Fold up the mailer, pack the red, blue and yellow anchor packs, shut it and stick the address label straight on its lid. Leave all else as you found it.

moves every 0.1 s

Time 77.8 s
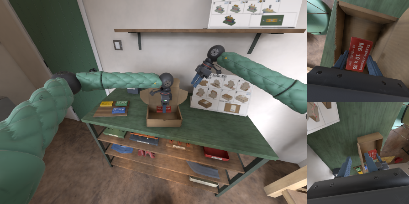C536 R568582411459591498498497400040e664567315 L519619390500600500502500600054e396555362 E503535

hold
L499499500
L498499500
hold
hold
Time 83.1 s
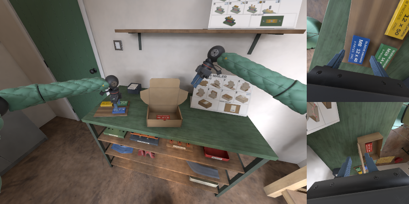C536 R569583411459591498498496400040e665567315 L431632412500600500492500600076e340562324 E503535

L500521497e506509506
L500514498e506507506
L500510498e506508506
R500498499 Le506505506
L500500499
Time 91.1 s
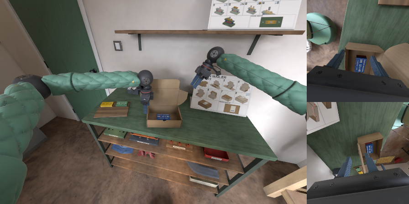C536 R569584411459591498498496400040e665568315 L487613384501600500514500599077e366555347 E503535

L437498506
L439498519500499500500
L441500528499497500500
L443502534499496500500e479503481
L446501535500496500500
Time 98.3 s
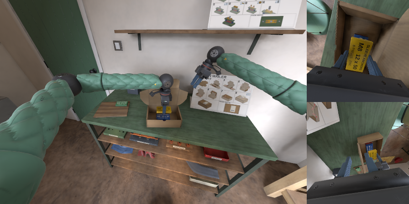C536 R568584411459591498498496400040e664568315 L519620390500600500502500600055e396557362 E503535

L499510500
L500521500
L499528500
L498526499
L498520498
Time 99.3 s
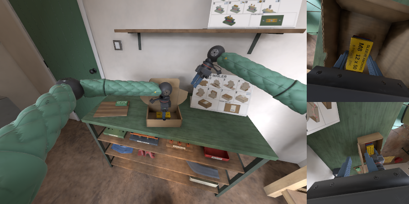C536 R568583411459591498498496400040e664567315 L519633390500600500502500600055e396563362 E503535

hold
hold
L499498500
L499499500
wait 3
L499498499500500500518
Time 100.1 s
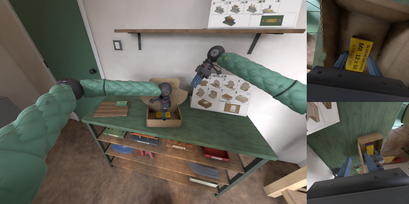C536 R568583411459591498498496400040e664567315 L519634390500600500502500600055e396563362 E503535

hold
hold
hold
L499497499
L499495499
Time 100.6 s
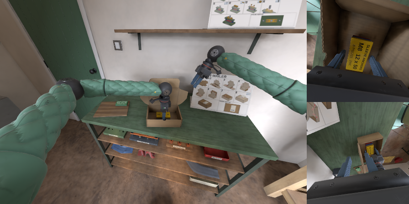C536 R568583411459591498498496400040e664567315 L519633391500600500502500600073e396563362 E503535

L499482499
L498463499
L494450499500500499468
L486449499500500497500
L474454500500500495500
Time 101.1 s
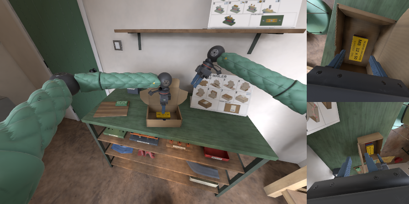C536 R568583411459591498498496400040e664567315 L516616390502600500502500600063e392555361 E503535

L464462501500500493500
L458470501499500492500e457497480
L455471502499500491500
L456471501499500491500
L456472501499500491500
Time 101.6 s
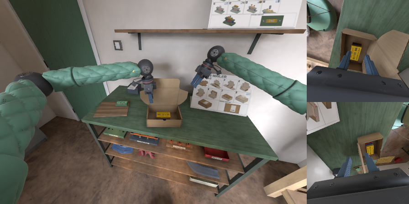C536 R569583411459591498498496400040e665567315 L496599392516599499502501600041e368552348 E503535

L457473504499500491500
L457473509499500491500
R498501499 L461476519500500491500
R495507498501500500500 L468481532500500490500e484506487
R493511497 L478491539499500491500
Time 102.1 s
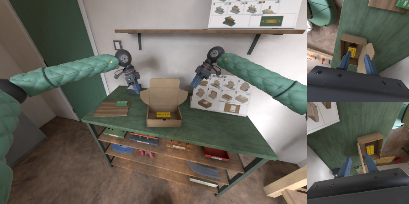C536 R568584411459591498498497400040e665568315 L476586400533594498502501600041e351554336 E503535

R493513497501500500500 L488503539499500492500
R495509498501500500500 L496508528500499494500
L499505513
L500499501
hold
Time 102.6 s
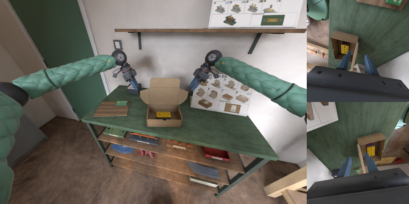C536 R566588410459591499498498400040e665570314 L473588412541591498501502600041e351557336 E503535

hold
hold
hold
R499499500 L501499500
hold
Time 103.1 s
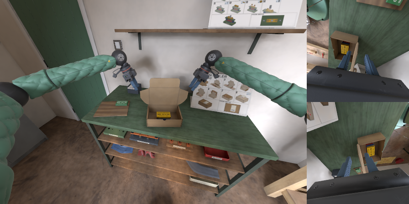C536 R566588411459591499498498400040e665570315 L473588412541591498501502600041e352557336 E503535

R499498499
hold
hold
R493511499500500500495 L506512499500501500496
R488524498500500500490 L511525498500501500490
R487528498 L512528498
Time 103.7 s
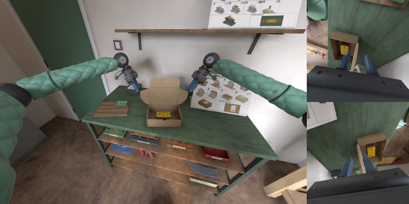C536 R564593411459591499498498400030e664572316 L476593412541591498502502600033e353560338 E503535

R490520499500500500491 L510520499500500500489
R494511498 L506511498
R497503498 L502504498
R499499498
hold
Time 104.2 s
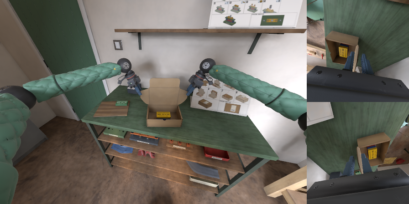C536 R561599410459591499498498400021e663575316 L478599412541591498502502600022e354562338 E503535

R500499499500500500478 L499499499500500500478
hold
hold
hold
hold
hold
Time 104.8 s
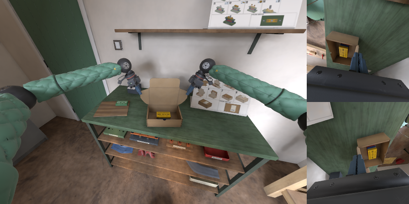C536 R561599410459591499498498400002e663575316 L478599412540591497502502600002e354562339 E503535

R499498496501507500500 L500498495501493500500e500498500
R499498492501515499500 L500498491501485500500e495496496
R497498487500524498500 L502498486500475501500
R495498483499532497500 L504498483500468502500
R492498481499537496500e506491494 L507498481499463503500
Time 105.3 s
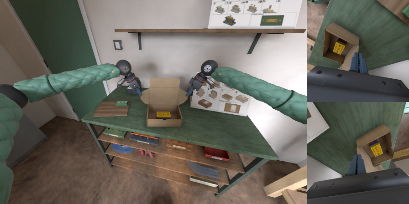C536 R560599405464592514460498408002e668574311 L479599406537592513463502593002e350559335 E503535

R489499481499540496500 L510499481499460504500
R486499482499540497500 L513499482499460504500
R484500483500540497500 L514500483500460503500
R481500485500539497500 L516500485500460502500
R481501488499537498500 L517501487500462502500e532491524
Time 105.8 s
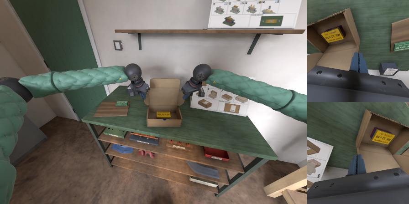C536 R552599397485593534409500459002e667570312 L486599398517593533411500545002e356554340 E503535

R481502490500536499500 L517502490501464501500e533492524
R481503491503534500500 L517503491503466500500
R484504491505527501500 L514504492505472499500
R487506491508520501500 L510506492507479498500
R492509489511512501500 L506508490511488499500
